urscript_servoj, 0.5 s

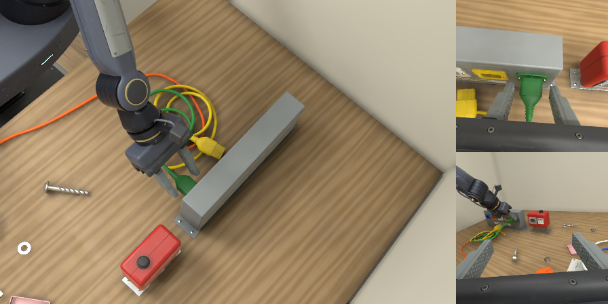R joints 89 8 2 135 59 94 19, 259 -331 1005, 84 54 -7, 54 -84 -7, 110. L joints -42 48 -25 100 111 -16 86, 586 35 888, 64 0 -77, 0 -100 0, 48. Torso joints 469. Camera 772 -240 1841, -15 36 -92, 75 65 13
servoj([1.5565, 0.1311, 0.0316, 2.3595, 1.0357, 1.6375, 0.3337]) # right
rq_move(0) # right
servoj([-0.7286, 0.8417, -0.4317, 1.7404, 1.9394, -0.2786, 1.5095]) # left
rq_move(144) # left
set_torso([0.469])

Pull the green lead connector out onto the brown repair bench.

servoj([1.5571, 0.1312, 0.0312, 2.3596, 1.0347, 1.6385, 0.3330]) # right
servoj([-0.7188, 0.8697, -0.4408, 1.7204, 1.9279, -0.2594, 1.5236]) # left
